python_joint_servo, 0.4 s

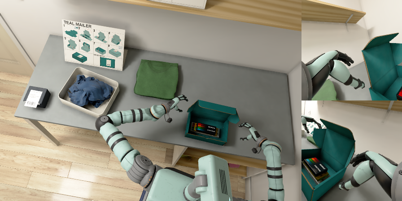R joints 24 51 -7 107 99 -63 21, 512 -223 159, 7 55 -83, 87 38 32, 61, tips 13 -1 104, 18 73 105, 3 72 105. L joints 50 73 -58 118 -6 -21 128, 534 146 189, 34 -67 -66, -84 8 -53, 59, tips 12 -1 105, 18 -72 105, 3 -74 105. Torso joints 244. Base. Camera -120 177 1496, 42 11 -90, 36 -93 5
right.servo_j([0.419, 0.891, -0.114, 1.871, 1.724, -1.097, 0.359])
right.gripper.move(0.061)
right.move_thumb(0.013, -0.001, 0.104)
right.move_index(0.018, 0.073, 0.105)
right.move_middle(0.003, 0.072, 0.105)
left.servo_j([0.878, 1.276, -1.018, 2.055, -0.109, -0.369, 2.234])
left.gripper.move(0.059)
left.move_thumb(0.012, -0.001, 0.105)
left.move_index(0.018, -0.072, 0.105)
left.move_middle(0.003, -0.074, 0.105)
torso.move(0.244)
base.move(0.000, 0.000, 0.000)

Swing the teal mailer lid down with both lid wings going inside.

right.servo_j([0.610, 0.798, -0.083, 1.449, 2.158, -1.240, 0.060])
right.gripper.move(0.050)
right.move_thumb(0.013, 0.006, 0.104)
right.move_index(0.018, 0.070, 0.105)
right.move_middle(0.003, 0.070, 0.105)
left.servo_j([1.073, 1.213, -1.147, 1.867, -0.005, -0.107, 2.247])
left.gripper.move(0.042)
left.move_thumb(0.013, -0.010, 0.105)
left.move_index(0.018, -0.066, 0.105)
left.move_middle(0.003, -0.068, 0.105)
